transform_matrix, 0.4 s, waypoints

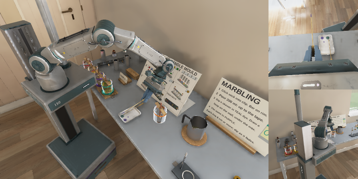R 537 257 165, -16 -63 -76, -97 26 0, 8. Base. Camera 901 -261 784, -49 58 -65, 78 63 -2
matrix: -0.196 -0.967 -0.164 0.537 -0.735 0.256 -0.628 0.257 0.650 -0.003 -0.760 0.165; gripper: 0.008
base: 0.000 0.000 0.000

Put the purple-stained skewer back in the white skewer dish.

matrix: -0.197 -0.967 -0.164 0.501 -0.737 0.256 -0.625 0.318 0.646 -0.003 -0.763 0.068; gripper: 0.000
